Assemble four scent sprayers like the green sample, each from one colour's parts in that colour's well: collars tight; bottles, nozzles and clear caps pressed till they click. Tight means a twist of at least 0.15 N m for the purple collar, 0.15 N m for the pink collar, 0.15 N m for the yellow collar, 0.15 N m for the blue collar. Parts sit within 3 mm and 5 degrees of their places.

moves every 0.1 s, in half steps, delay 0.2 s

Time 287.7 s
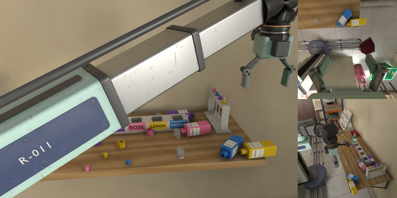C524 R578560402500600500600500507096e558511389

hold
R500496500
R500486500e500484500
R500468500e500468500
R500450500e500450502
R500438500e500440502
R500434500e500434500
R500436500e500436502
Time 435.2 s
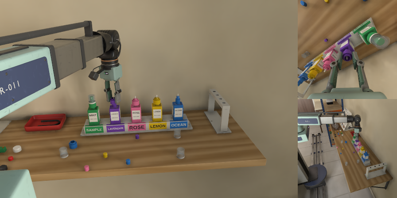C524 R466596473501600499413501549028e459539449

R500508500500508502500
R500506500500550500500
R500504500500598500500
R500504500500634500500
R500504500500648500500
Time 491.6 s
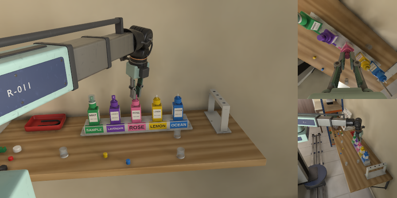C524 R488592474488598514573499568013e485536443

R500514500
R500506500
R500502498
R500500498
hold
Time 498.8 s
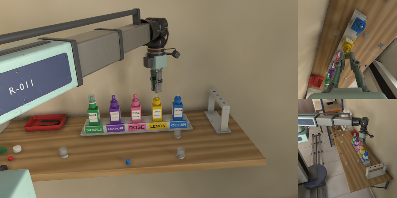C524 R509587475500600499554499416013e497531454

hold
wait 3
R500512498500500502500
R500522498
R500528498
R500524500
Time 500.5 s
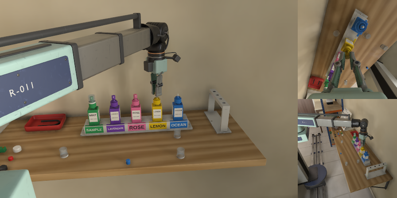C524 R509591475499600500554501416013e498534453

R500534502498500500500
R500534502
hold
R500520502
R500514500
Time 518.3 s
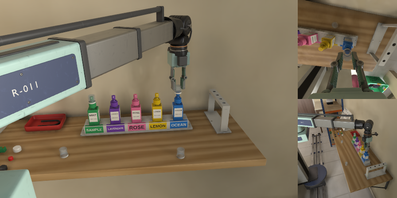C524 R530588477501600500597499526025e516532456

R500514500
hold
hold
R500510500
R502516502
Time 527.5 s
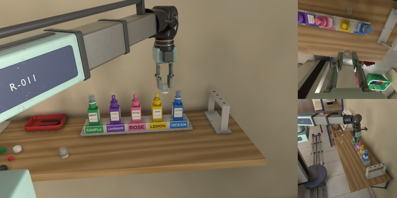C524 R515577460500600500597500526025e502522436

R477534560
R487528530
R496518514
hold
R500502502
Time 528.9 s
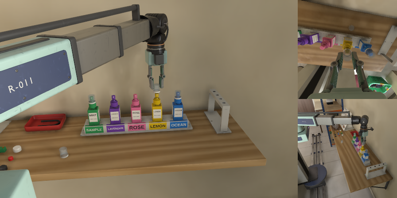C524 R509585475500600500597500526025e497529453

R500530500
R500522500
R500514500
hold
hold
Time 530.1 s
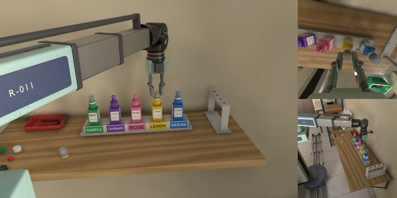C524 R509592475500600500597500526025e497535454

hold
R500522502
R500514502
R500506502
R500500500
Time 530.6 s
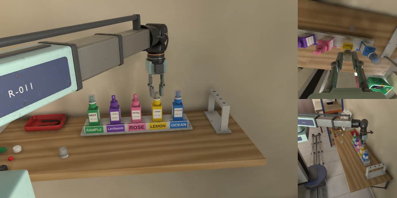C524 R509592475500600501597500526025e497536453

hold
hold
R500498500
R500496500
hold
hold
R500500500
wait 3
R500500500500500500514
hold
hold
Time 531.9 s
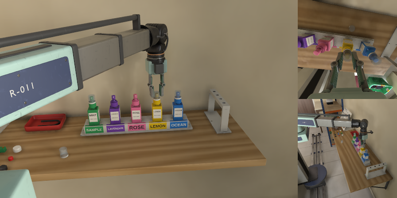C524 R509592475500600500597499526025e497535453

hold
hold
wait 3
R500472502
R500448508500498500503
R503434536500490500500
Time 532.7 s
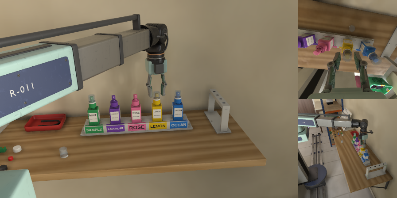C524 R509592475500600500597500526039e497535453

R507448564500482500500
R508498578498478502500
R509550572498480500500
R505594550500484500500
R503614532
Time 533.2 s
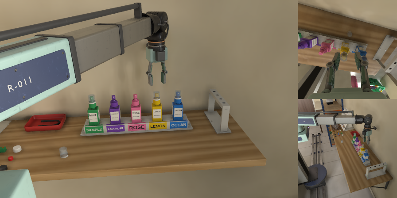C524 R510585487500600500593500536042e499529465

R502620518502494500500
R502616514500496500500
R502600510
R502576508500498500500
R500546504
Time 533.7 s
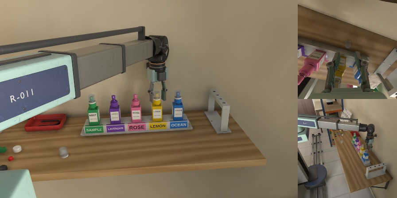C524 R511610492500600500591500541042e500551470

R500524502
R500510500
hold
hold
hold
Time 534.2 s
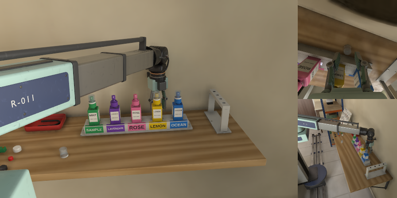C524 R511616492500600500591500542042e500556470

hold
R500516500
R500534500
R500546500
R500544500
R500530500
R500516500
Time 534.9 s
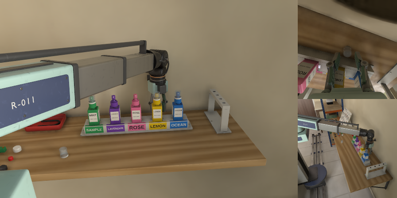C524 R511622492500600500591500541042e500562470

hold
R500502500
R500500500500498500460
R500500500500498500460
R500500500500500500460
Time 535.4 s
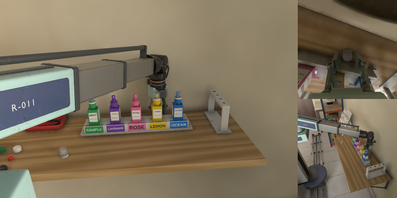C524 R511624492500600500591500542042e500564470

R500500500500500500462
hold
hold
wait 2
R500472500
R500440500
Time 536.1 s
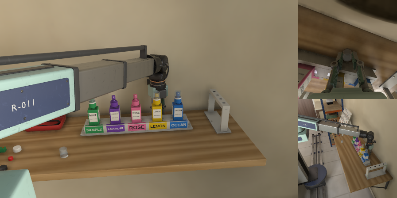C524 R511624492500600500591500542026e500564470

R496402496
R492382492
R486372490
R484368488
R478368484
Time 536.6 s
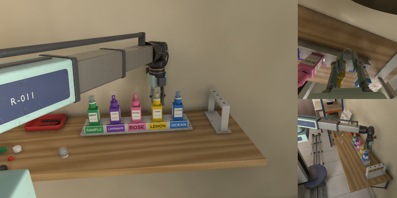C524 R510608492500600500591500542026e499552470

R472372477
R455388465
R437410451
R417450434
R409488428
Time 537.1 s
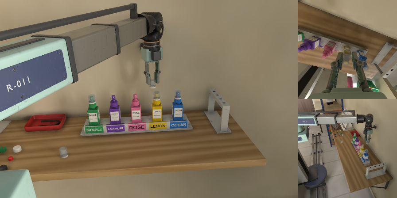C524 R502580486500600500591500542026e492524463

R425522439
R449538459
R474534479
R488524492
hold
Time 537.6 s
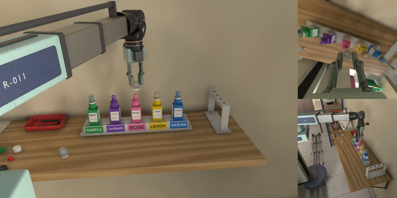C524 R489581475500600500591500542026e479525452

hold
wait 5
R500514500
R500528500
R500538500498500500500
R500538500
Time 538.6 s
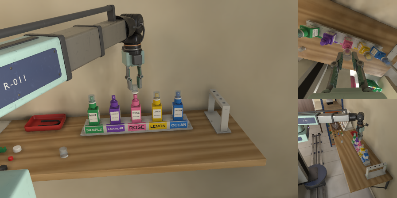C524 R488584474500600500591500542026e478529451

R500532500
R500524500
hold
hold
hold
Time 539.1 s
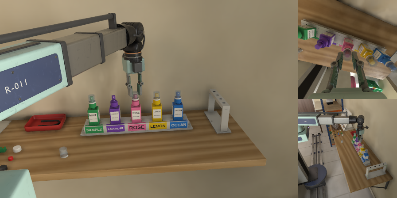C524 R488591474500600499591500542026e478534451

R500502500
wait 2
R500510500
R500516500502500500500
R500522500
R500528502
R500528502
hold
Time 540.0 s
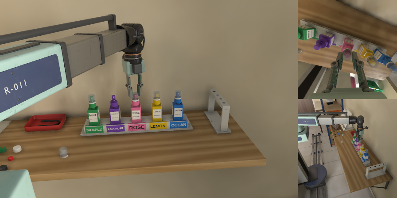C524 R488592474500600500591500542026e478535451

R500522502
R500514502
R500506500
R500502500
R500500500
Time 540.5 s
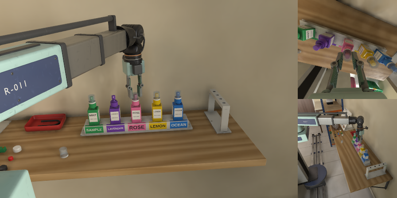C524 R488592474500600500591500542026e478535451

hold
hold
R500498500
R500496500
hold
hold
R500500500
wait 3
R500500500500500500513
hold
hold
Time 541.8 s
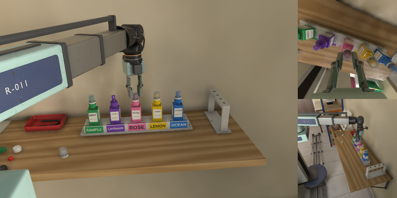C524 R488592474500600500591500542026e478535451

hold
hold
hold
R498470500
R494442496
R466428477
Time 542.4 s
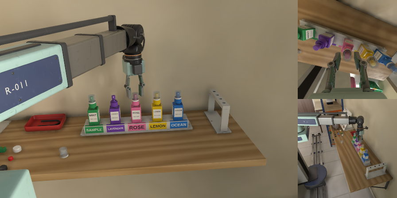C524 R488591474500600500591500542039e478534451

R435438455
R407460436
R395476426500500500503
R391490424
R391494424
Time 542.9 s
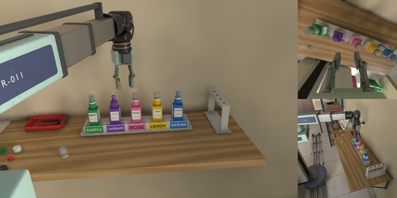C524 R477580466501600500591499542039e470525444

R389498426
R391502424
R391516426
R395528426
R401550432
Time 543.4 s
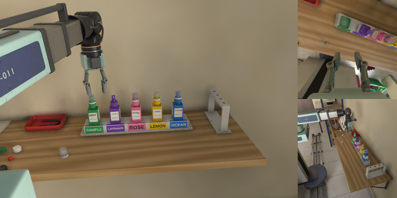C524 R451580449501600500591499542042e445525424

R411568438
R425590449
R437604457500500502503
R449614465500500502503
R455616469500500502503
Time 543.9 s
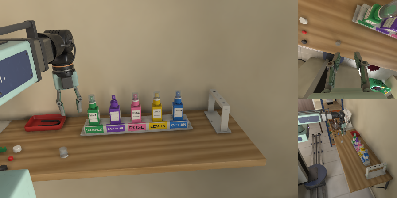C524 R434592437501600500591499542042e432533413

R464600475
R472578479
R484548488
R492526494
R496510498
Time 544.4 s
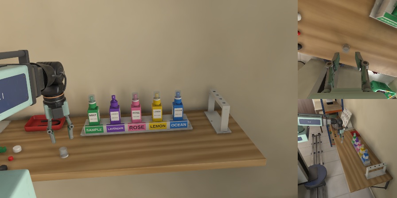C524 R425615431500600500591500542045e424553406

hold
hold
R500500500
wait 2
R500518500
R500534500
R500546500
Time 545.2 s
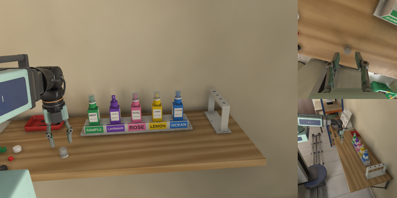C524 R425616430500600500591500542045e424555406

R500544502
R500530500
R500516500
hold
hold
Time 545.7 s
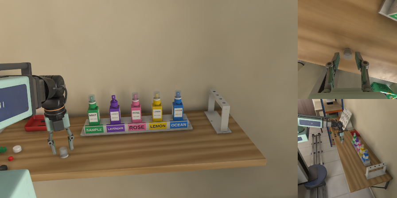C524 R425624431500600500591500542045e424561406

R500500500500500500460
R500500500500500500460
R500500500500500500460
R500500500500500500468
hold
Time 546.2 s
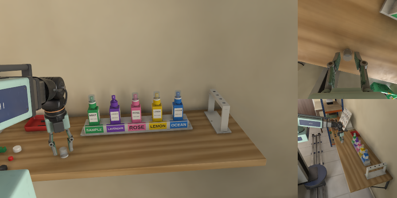C524 R425624430500600500591500542026e424561406

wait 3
R500472500
R502440502
R508404506
R514386514
R522374522
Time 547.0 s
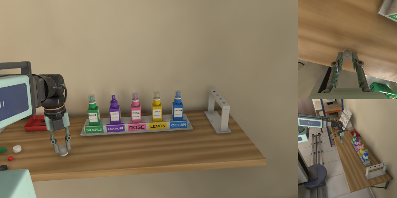C524 R425619431500600500591500542025e424555406

R527372529
R535374535
R541380541
R555394555
R567410567
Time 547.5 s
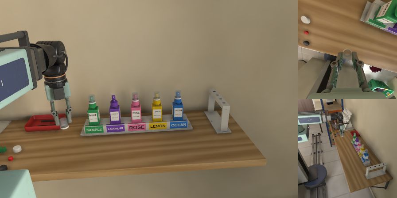C524 R429595435500600500591500542025e428537410

R580438582
R590464592
R596486596
R596498598
R596510596
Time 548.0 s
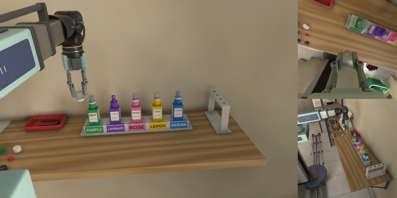C524 R445577451499600500591500542025e443522429

R592518592
R573530573
R549534549
R525528527
R512518512
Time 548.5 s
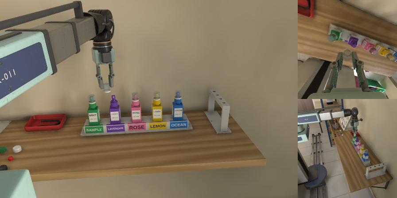C524 R464580470499600500591501542025e459526447

R506508504
hold
hold
hold
hold
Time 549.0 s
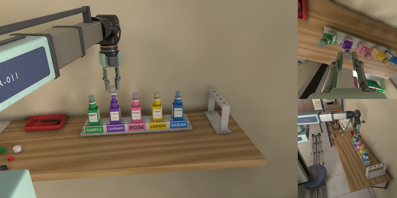C524 R467583472500600500591500542025e460528448

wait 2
R500514500
R500528500
R500538500
R500536502502500502500
R500530500
R500522500
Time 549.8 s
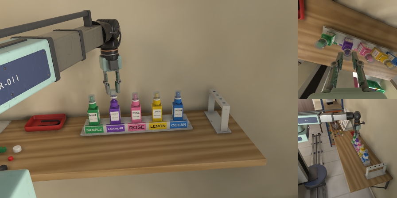C524 R466589473500600500591500542025e460532448

R500514500500500500500
hold
hold
R500508500498500498500
R500516502
R500522502
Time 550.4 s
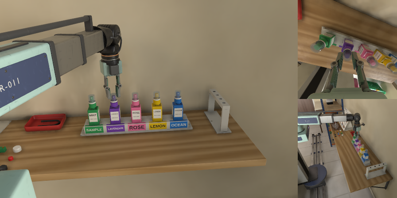C524 R467591473499600501591500542025e460534448

R500528502
R500528502
R500528502
R500522502498500500500
R500512502
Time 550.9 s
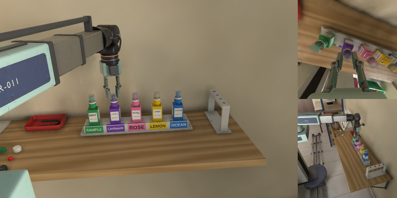C524 R466592473500600501591500542026e460535449

R500506500
R500500500
hold
hold
hold
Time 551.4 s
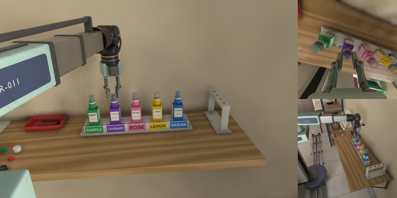C524 R466592473500600500591500542025e460535449

R500498500
R500496500
hold
hold
hold
hold
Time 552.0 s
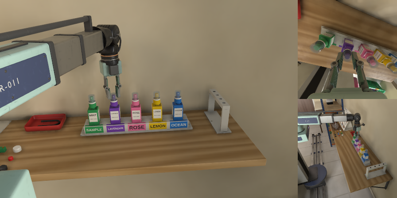C524 R466592473500600500591500542025e460535449

R500508500
R500516500
R500522502
R500528502
R500530502
hold
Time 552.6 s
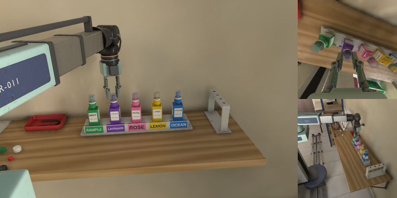C524 R466592473500600500591500542026e460536449

R500520502
R500512502
R500506502
R500502500
R500500500
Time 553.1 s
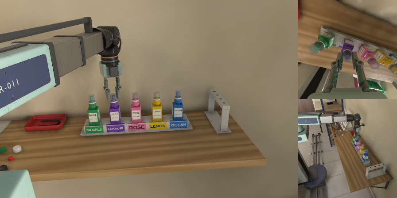C524 R466593473500600500591500542025e460536449

hold
hold
R500500500500500500535
hold
hold
hold
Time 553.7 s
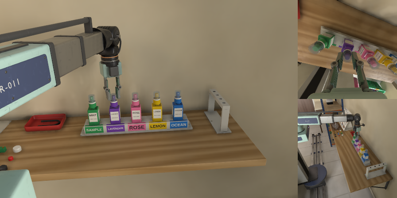C524 R466593473500600500591500542025e460536449

hold
hold
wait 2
R500510500500514500500
R500522500500530500500
R500536500500548500500
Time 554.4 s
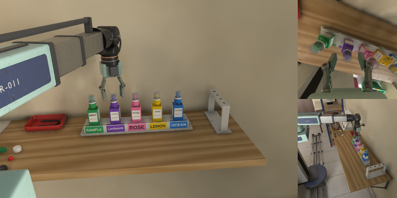C524 R466593473500600500591500541060e460536449

R500542500500554500500
R500548500500546500500
R500552500500532500500
R500550500
R500544500
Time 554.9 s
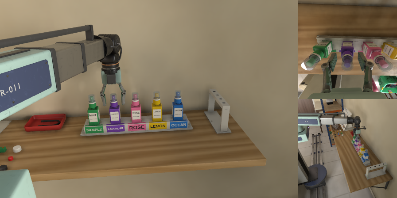C524 R466601473500600500599500511060e460542449

R500530500
R500516500500500500460
R500508500500500500460
R500502500500500500460
R500502500500500500460
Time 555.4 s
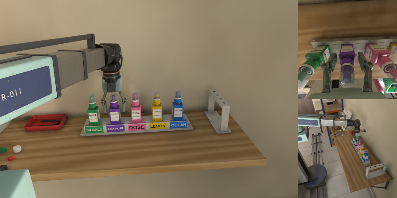C524 R466608473500600500600500506056e460549449

R500500500500500500460
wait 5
R500498500
hold
hold
R500496500
hold
hold
R500500500
hold
hold
hold
R500500500500500500516
hold
hold
hold
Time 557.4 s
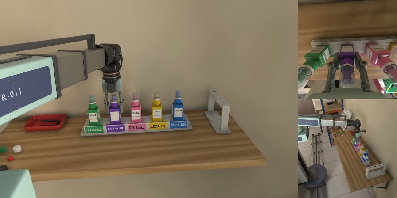C524 R466608473500600500600500507039e460549449

hold
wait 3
R500468500
R500432498
R500396496
R498382488500500500503
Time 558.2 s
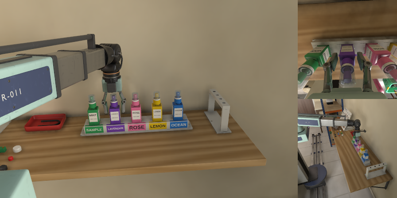C524 R466606473500600500600500507056e460545449

R493378472500500500503
R487378452
R483380434
R481386428
R483404436
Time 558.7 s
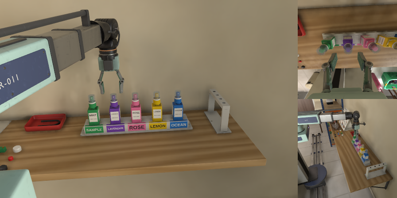C524 R466584469500600500600500507059e459528445

R487426450
R493452468
R496474482
hold
hold
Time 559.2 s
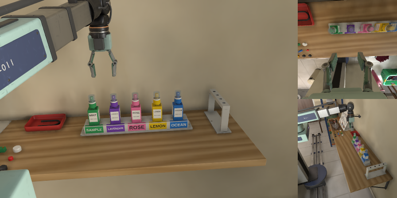C524 R462564457500600500600500507059e456512433

hold
R500500500
hold
hold
hold
